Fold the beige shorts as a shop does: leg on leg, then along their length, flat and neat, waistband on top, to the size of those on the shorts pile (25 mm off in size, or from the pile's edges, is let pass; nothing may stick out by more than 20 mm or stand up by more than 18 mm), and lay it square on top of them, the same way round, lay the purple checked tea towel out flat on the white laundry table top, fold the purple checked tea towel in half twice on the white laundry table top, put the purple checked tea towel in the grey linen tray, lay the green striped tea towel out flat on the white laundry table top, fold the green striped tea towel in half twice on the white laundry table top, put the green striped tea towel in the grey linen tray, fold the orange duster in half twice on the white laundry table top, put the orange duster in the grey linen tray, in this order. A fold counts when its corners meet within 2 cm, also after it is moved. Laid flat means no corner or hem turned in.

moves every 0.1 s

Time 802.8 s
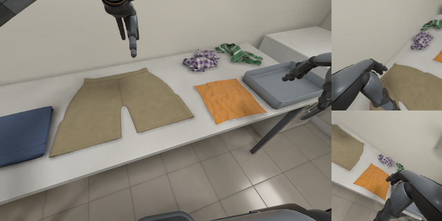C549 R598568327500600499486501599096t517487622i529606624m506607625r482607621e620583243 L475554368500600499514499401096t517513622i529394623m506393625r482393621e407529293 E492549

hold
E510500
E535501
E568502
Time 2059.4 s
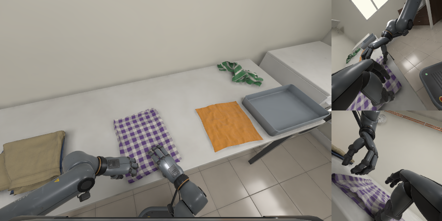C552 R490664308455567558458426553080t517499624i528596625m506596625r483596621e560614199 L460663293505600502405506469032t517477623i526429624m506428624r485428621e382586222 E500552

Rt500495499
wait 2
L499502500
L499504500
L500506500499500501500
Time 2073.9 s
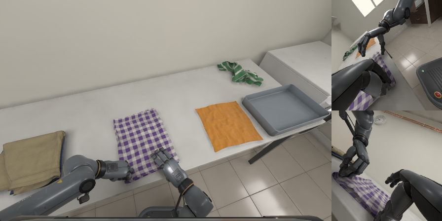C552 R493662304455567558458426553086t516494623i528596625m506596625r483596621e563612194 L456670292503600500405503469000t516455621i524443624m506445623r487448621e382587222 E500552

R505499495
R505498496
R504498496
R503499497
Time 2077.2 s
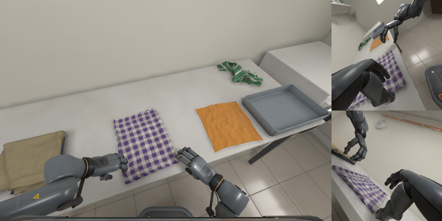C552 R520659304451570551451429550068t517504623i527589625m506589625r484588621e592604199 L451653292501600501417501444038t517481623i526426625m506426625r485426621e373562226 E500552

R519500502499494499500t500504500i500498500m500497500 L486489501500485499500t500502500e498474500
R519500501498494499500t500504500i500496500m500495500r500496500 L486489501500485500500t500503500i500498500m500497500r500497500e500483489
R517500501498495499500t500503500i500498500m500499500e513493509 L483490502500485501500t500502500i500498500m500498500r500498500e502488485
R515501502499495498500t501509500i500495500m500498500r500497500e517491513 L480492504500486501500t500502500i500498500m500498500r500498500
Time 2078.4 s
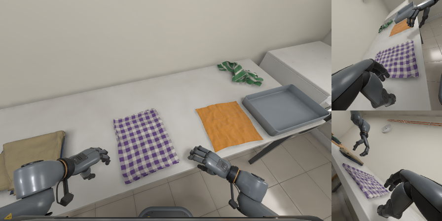C552 R533660305447574541441433545051t517513623i527581625m506581625r484581621e608596210 L436646295500600500447500415046t517485623i526422625m506422625r485422621e374551215 E500552

hold
hold
R495497503498501499500 L502500506500496500500
R490493508496503497500 L503501512500493500500t500501500i500499500m500499500r500499500
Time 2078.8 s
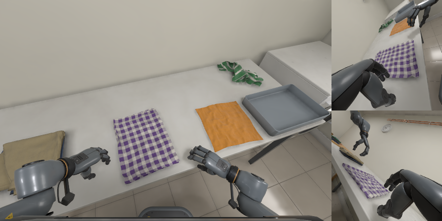C552 R532659305447575540441434546051t517513623i527581625m506581625r484581621e608596210 L436646296499600500449500414046t517485623i526422625m506422625r485422621e374553216 E500552

R484489513494505494500 L504501519500489499500
R480486516493506492500 L505502524500486500500e502534508
R478487518492507492500 L506503525501485500500t500501500i500499500m500499500r500499500e505539508
R479489519492507492500 L506503524501485500500t500501500i500499500r500499500e508541507
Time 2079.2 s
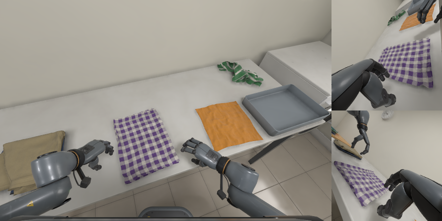C552 R525654312459584536439446558051t517513623i527581625m506581625r484581621e609597216 L438647305500600500466500406048t517486623i526421625m506421625r485421621e375567218 E500552

R480491519492507492500 L507504523500485500500r500499500
R481493518492507492500 L507504521500486500500t500501500i500499500m500499500r500499500
R480494519492507492500 L506505520501485500500r500499500
R480496520492507492500 L505506520501485500500t500501500i500499500m500499500r500499500
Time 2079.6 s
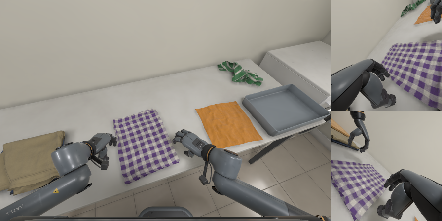C552 R516651320473592528440461570051t517513623i527581625m506581625r484581621e610600233 L441649315500600500488500401050t517486623i527420625m506420625r484420621e381585222 E500552

R481497520492507492500 L506506518500486499500t500501500r500499500
R481499520492507493500 L506506517500487500500
R482501520493506494500 L506506516501490500500
R482502520494505496500 L506507515501493500500
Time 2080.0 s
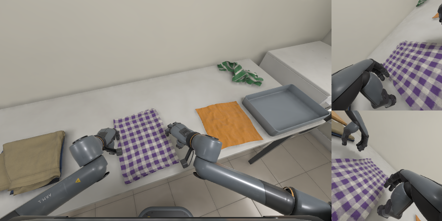C552 R508651328486597519444476580051t517513623i527581625m506581625r484581621e603606249 L444651322500600500508500400051t517487623i527420625m506419625r484419621e388598227 E500552

R482505520495504497500 L506509514501494500500
R482508520495504497500 L505510514501495500500
R483510522495504497500 L505512513500495500500
R483512522495504497500 L505512512500494500500
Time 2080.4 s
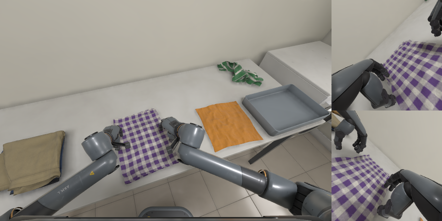C552 R500655338491599511448486585051t517513623i527581625m506581625r484581621e592610261 L447656329500600501516501401051t517487623i527420625m506419625r484419621e394605233 E500552

R483515522495504496500 L505513512501494500500
R483516522495505497500 L505514511501495500500
R485516520496504497500e475500521 L504513509501495500500
R488515517496503497500 L503511507501496500500
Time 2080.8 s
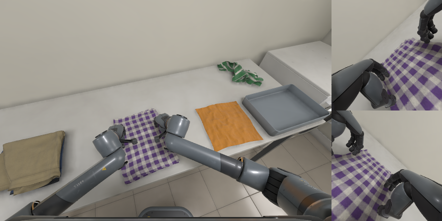C552 R493662347497600504453496588051t517513623i527581625m506581625r484581621e580612271 L449662333500600502524502403051t517487623i527420625m506419625r484419621e400610236 E500552

R491511513497503498500 L503509504500497500500
R494508508498502499500 L502506502500498500500
R497503504 L501503501
R499501501
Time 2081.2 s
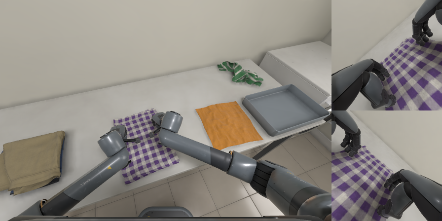C552 R490666351500600500456500590051t517513623i527581625m506581625r484581621e575611275 L450665335500600502528502404051t517487623i527420625m506419625r484419621e402612237 E500552

hold
hold
R500501500 L500501500
R500503500 L500503500
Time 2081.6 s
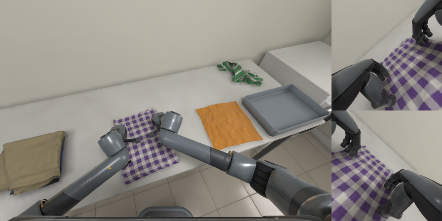C552 R490666351499600500456500590051t517513623i527581625m506581625r484581621e574612276 L450666335500600502528502404051t517487623i527420625m506419625r484419621e402612237 E500552

R500505499 L500505500
R500506499 L500506500500500501500
R500506499 L500506499e499500502
R499506499 L499506500
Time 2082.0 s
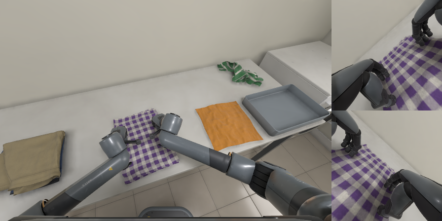C552 R490669350500600500456500590051t517513623i527581625m506581625r484581621e574612275 L450668335499600502527502404051t517487623i527420625m506419625r484419621e402612238 E500552

R499506499 L499506500
R500505499 L499505500
R500504499 L500503500
L500502500
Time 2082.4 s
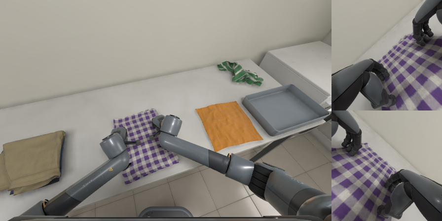C552 R490671350500600500456500590051t517513623i527581625m506581625r484581621e573613274 L449670335499600502528502404051t517487623i527420625m506419625r484419621e403612238 E500552

R500501500 L500501500499500500500
hold
L500500500
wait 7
R500501500 L500501500
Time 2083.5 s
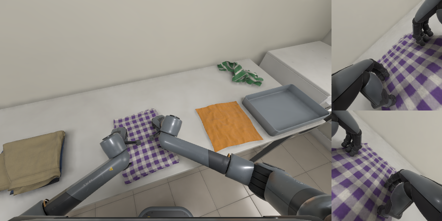C552 R490671350499600500456500590051t517513623i527581625m506581625r484581621e573613274 L449670335499600501528501404051t517487623i527420625m506419625r484419621e403612238 E500552

R500502500 L500502500
R500504500 L500502500
R500504500 L500503500
R500504500
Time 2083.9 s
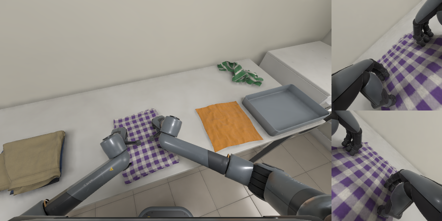C552 R490672350499600500456499590051t517513623i527581625m506581625r484581621e573613274 L449671335499600501528501404051t517487623i527420625m506419625r484419621e403612238 E500552

R500505500 L500502500
R500506499 L500502500
L500503500
R501505500
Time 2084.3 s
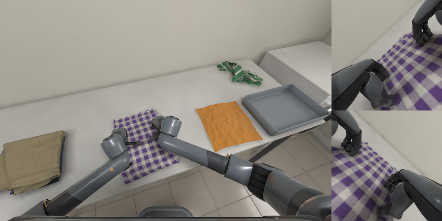C552 R490673351499600501456499590052t516512623i527580625m506581624r484581621e572613275 L449672335499600501528501404051t517487623i527420625m506419625r484419621e403612238 E500552

Rm500501500 L500502501r500499500
L500502501
Ri500501499 L500503501
hold
Lr500499500
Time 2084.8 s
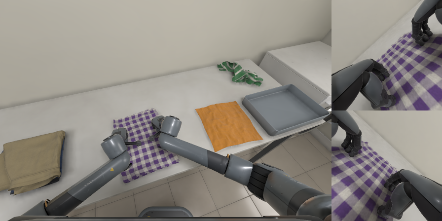C552 R490673351499600500456499590052t516513623i527581624m506581624r484581621e572613275 L449672335499600501528501404052t516488623i527420625m506419625r484419621e403612239 E500552

Rt501500501 Li500499500
Ri500500501
Rm500501501 Lt501500501m500499500
hold
R501505500500501500500t502500500
hold
Lt502500500
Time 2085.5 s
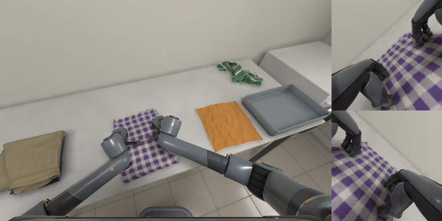C552 R490672351499600500456500590052t516513624i527581625m506581625r484581621e572613275 L449672335499600501527501404052t516488624i527419625m506419625r484419621e403612239 E500552

hold
hold
L500504500
Rm500501500 Lt502500499
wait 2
Li500501500
Lm500501500
Ri500500499 Lt501500501
Rt502500499
hold
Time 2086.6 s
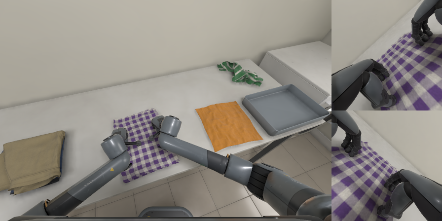C552 R490673351499600500456500590052t517512623i527581624m506581624r484581621e572613275 L449672335499600501527501404052t517488623i527419625m506419625r484419621e403612238 E500552

L500500501
Rt501500500 L500498501
Ri500500501 L499498502t500499500
L499498503t499500500
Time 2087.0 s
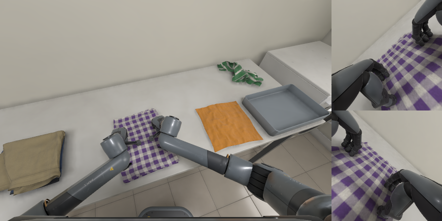C552 R490673351499600500456499590052t518512623i527581624m506581624r484581621e572613274 L449671335499600501528501404051t518487624i527420625m506419625r484418621e403612238 E500552

Rt500501501 L499499504r500501500
L498501504m500499500
L499502503
Rm500501501 L499503502
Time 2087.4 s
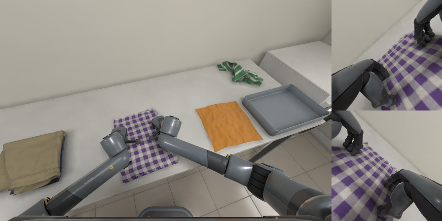C552 R490672351499600500456499590052t517512624i527581625m506581624r484581621e572613274 L449671337499600501528501404052t517487624i527420625m506419625r484420621e403612239 E500552

L500503501r500499500
hold
hold
Rt499501500
hold
hold
Lt499500500r500499500
Ri500500499m500502500 L499502501
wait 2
R501505500t499500500 Li500499500
Ri500500501 Lr500499501
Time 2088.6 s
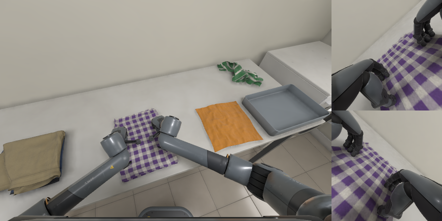C552 R489672351499600500456500590052t517513624i527581624m506582624r484581621e572613275 L449672337499600501528501404052t517488624i527419625m506419625r484419621e403612240 E500552

L500502501t500500499
L500503501
L500504500
hold
Rm500500501
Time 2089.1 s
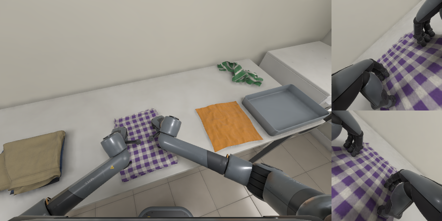C552 R489672351499600500456499590052t517513624i527580625m506581625r484581621e572613275 L449672337499600501528502404053t516488623i527419625m506419625r484418622e403612240 E500552

R502506500 Lt500500501m500501500r500500499
hold
L500504501t501499501
hold
hold
R501505500
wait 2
R502506500t501500500 Lr500501500
L499504500
Rm500500499 Lt502499500
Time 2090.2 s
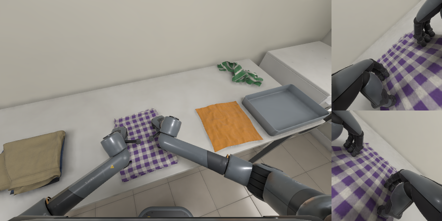C552 R490672351499600501456499590052t517513623i527581625m506581625r484581621e572613275 L449672337499600501528501404052t516488624i527419625m506419625r484419621e403612240 E500552

L500504500499500500500
Lm500499500
hold
Rt500499501m500500501
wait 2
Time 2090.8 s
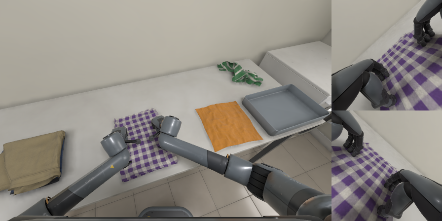C552 R490672351499600500456499590052t517513624i527581625m506581624r484581621e572613275 L449672337499600500527501404052t517487624i527419625m506419625r484419621e403612240 E500552

Rt500499500
Rt500501500i500499500m500499500r500496500 Lt500497500i500501500m500501500r500504500
R501505500t500505499i500496499m500498499r501494500 Lt500493500i500504500m500502500r500505500
Rt500510499i500494499m500497499 Lt500490499i500505500m500503500
Rm500497500r500496500 Li500505500r500503500
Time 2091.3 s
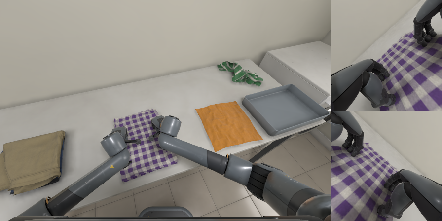C552 R489672351499600500456500590047t517515624i526577624m506580624r485576621e572613275 L449672337499600500527501404046t517484624i526421625m506420625r485423621e403612240 E500552

Rt501511499i500495500m500496500r500497500 Lt501490499i499506500m500504500r500503500
R501505501t501507499i500496500m500496500r500496500 Lt500495500r500504500
Rm500496500r500496500 Li500505500m500504500r500504500
R502505500t500501500i500498500r500496500 L500505499m500503500r500504500
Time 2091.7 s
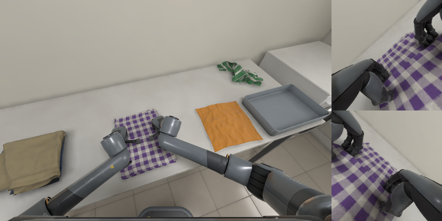C552 R489673351499600500456499590034t517524622i526573624m506575624r485572621e572613275 L449672337499600501528501404034t517476623i526425625m506424624r485427621e403612240 E500552

Rr500498500 Lt500501500
Rt500498501i500500501r500501500 Lt500503500i500501500r500499500
R501506500t500496501i500501501m500499501r500504500
Rt500495502 Lt500504501r500497500
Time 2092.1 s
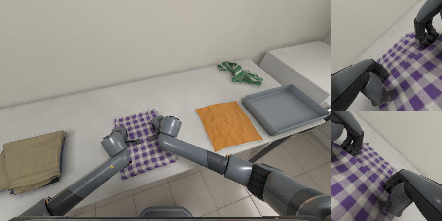C552 R489673351499600501456499590032t517524623i526572625m506574624r485571621e572613274 L449672337499600501528501404034t517477623i526426625m506426624r485428621e403612240 E500552

Rt500498501i500499500m500501501r500499500 L500504499t500501501r500502500
Rt500503500i500497500m500499500r501494500 Lt500496500i500503500m500501500r500504500
R502506499t500506499i500495499m500498499 Lt500492498i500505499m500503499
Rt500504499r500495500 L499505500t500492498i500506499r500503500
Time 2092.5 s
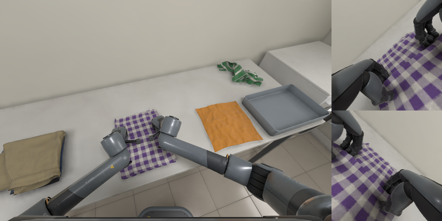C552 R489672351499600500456499590031t517524623i526571625m506573625r485569621e572613275 L449672337499600501528501404033t517476623i526427625m506426624r485430621e403613240 E500552

Rt500504500 Lt501491498i499506499m500504499
hold
Rt501506499i500497499m500498500 L500504499t501491498i499507499m500504500r500501500
R502505501t501509498i500495499m500497500r500499500 Lr500502500
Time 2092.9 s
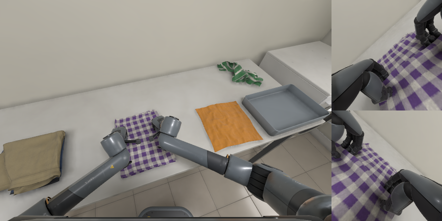C552 R489673350499600500456500590025t517528623i525567624m506571624r486566621e572613274 L448672337499600501528501404018t518466621i525433623m506431623r486432621e403612240 E500552

Rt501513497i499493499m500496500 Lt500492498i500506499m500504500r500503500
Rr500498500 L500504500t500496500i500504500r500503500
Rt501510497i499493499m500496500r500498500 Lt500497500m500503500r500503500
R502505499t501505499m500496500r500497500 L500504499i500503500r500503500
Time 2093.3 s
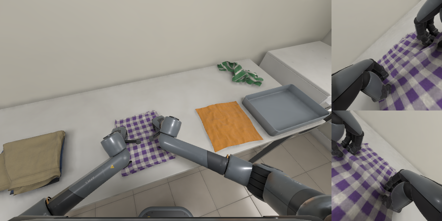C552 R490673350499600501456499590007t518540620i525561623m506567623r486564621e572613274 L449672337499600501528501404006t518459620i525438623m506435623r486436621e404613240 E500552

Rt500501500i500497500r500497500 Lt500501500i500502500m500502500r500503500
R502505500t500498501i500499500r500497500 Lt500503502i500500501r500503500
R502506500t500496502i500500501m500500501r500497500 Lt499505502i500499501m500500501
Rt500495502i500501501 L500505499t499506502i500498501
Ri500502501 Lr500502500
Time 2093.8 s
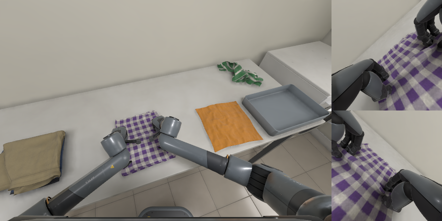C552 R489673351499600501456499590006t518538621i525559623m506564623r486560621e572613274 L449672338499600501528501404008t517462622i525439623m506437624r486439621e404613240 E500552

Rt499494502i500503501r500502500 L500505499
Rm500502501r500502500 Lt500500501i500500501m500501500
Rt499492502i500504501m500499501r500503500 Lt500498500i500501500
Rt499495502i500502501m500497501r500501500 L500504499t501493498i500503499m500503499
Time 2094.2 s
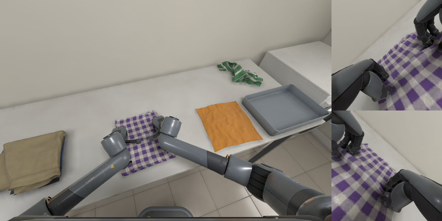C552 R489673351499600501456499590010t517536622i525560624m506564624r486562621e572613274 L449672337499600501528501404008t517463622i525439623m506437624r486441621e404613240 E500552

Rt500499500i500501500m500501500r500497500 Lt501491497i500505499m500504499r500501500
Rt500506499i500497500m500500499 Lt501493498
R502506499t501509498i500495499m500499500r500496500 L499504500t500496499i500503500m500501500
Rt501513496i499492498m500497499 Lt501493498i500505499m500502500r500501500
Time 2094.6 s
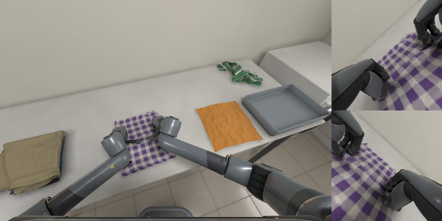C552 R489673351499600501456499590004t518540622i525558624m506563624r486559621e572613274 L449672337499600501528501404003t517460621i525441623m506440623r486442621e404613240 E500552

Rt501512495i499492497m500496499
Rt501513495i499491497m500496499r500498500 Lt501488496i499507498m500503499r500501500
Lm500503499r500501500
R502506500t502517493i499488496m500495499 Lt502483493i499510496m500505498r500501500
Rt503518492i499487495 Lr500501500
Rt503520491i499486495m500494498r500499500 Lt502481491i499512496m500506498r500501500
Lt503480491
L499505499i499513496
Rm500494498r500499500 Lm500507498r500501500
Rt503521490i499485494 Lt503479490i499514495
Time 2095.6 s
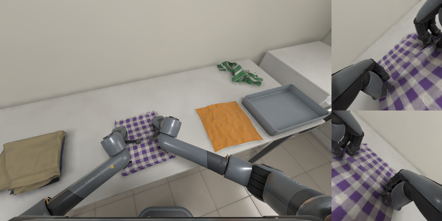C552 R489673351499600501456499590001t517542621i525558624m506560624r487556621e572613274 L449672337499600501527501404000t517459622i525442624m506442624r487445621e403613240 E500552

R502506500 L499505500r500502500
Lm500507497
hold
Lt503478490
Rm500493497
hold
R502503501r500499500 L499502499i499514495
R502498501 L499497499
R502491501 L499490500
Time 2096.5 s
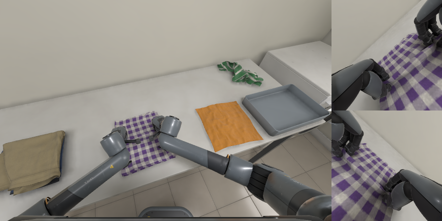C552 R490672350499600500456500590001t517542621i525558624m506560623r487555621e573613274 L449671337499600500528500404000t517458622i525442624m506442624r487446621e403612239 E500552

R501483500m500494498 L500482500i499515494m500508497
R501478500500501499500 L500477500r500501500
R500477501 L499476500500501499500
R500477501 L499477500t503478490
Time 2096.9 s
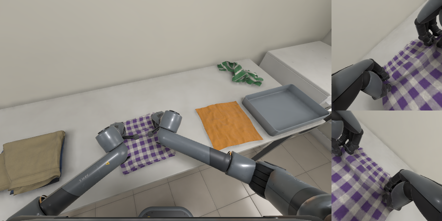C552 R490662350500600500457500590000t517542621i525558624m506560624r487555621e574612275 L448661337500600500527500404000t517458622i525442624m506442624r487447621e402611239 E500552

R500477502499500499500 L499478501e494495505
R500478502500500500500 L499477502
R500477501502500501500 L499476501501500501500
R501475501504500501500 L500475501502500501500
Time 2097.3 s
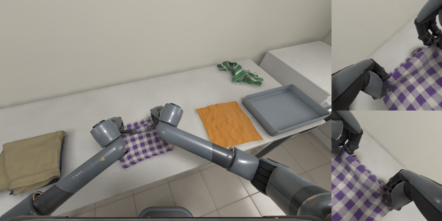C552 R490652351499600502457498590000t517542621i525558624m506560624r487555621e575611277 L448651337500600501526501404000t517458622i525442624m506442624r487447621e399609240 E500552

R500475502505500502500i499484494 L500475502502500501500
R499475503504500502500e505496504 L499475504502500501500
R499475504504500502500e504495506 L498475504502500501500
R499476505504500502500m500493497 L498476505502500500500
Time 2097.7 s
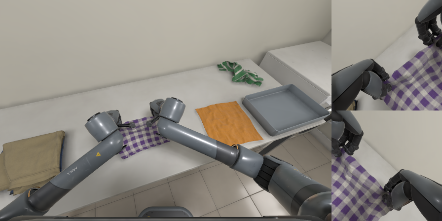C552 R489641353496600509458490590000t517542621i525558624m506560624r487555621e577609278 L448640339499600504526505404000t517458622i525442624m506442624r487447621e398608243 E500552

R499478505504500502500 L498477506502500500500
R498479505504500502500 L498479505502500501500
R498482506504500502500t503522490 L497482506503500501500e496495507
R498484507505500502500r500499500 L497485507503500501500
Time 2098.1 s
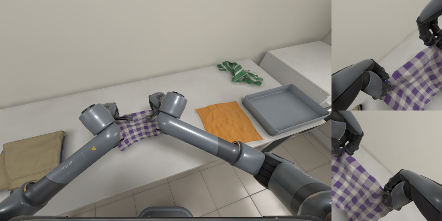C552 R488632356493599515458483589000t517542621i525558625m506560624r487555621e577608280 L447631342498600508526509404000t517458622i525442624m506442624r487447621e397607246 E500552

R498487508507500503500 L497487509504500501500
R497489510509500504500 L496488511505500501500
R496490513509500504500 L495489514505500502500
R495490516509500505500 L494490516505500502500
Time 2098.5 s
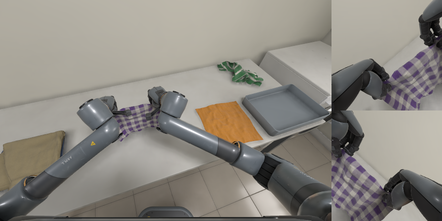C552 R486627361488595528459470586000t517542621i525559625m506560624r487554621e577608279 L445626348495599515526516405000t517458622i525442624m506442624r487447621e397606249 E500552

R494491519510500505500 L494490519506500501500
R494493520510500505500 L493491521506500501500
R494493521510500505500 L492492521506500502500
R494494521510500505500e493501501 L493495521506500502500
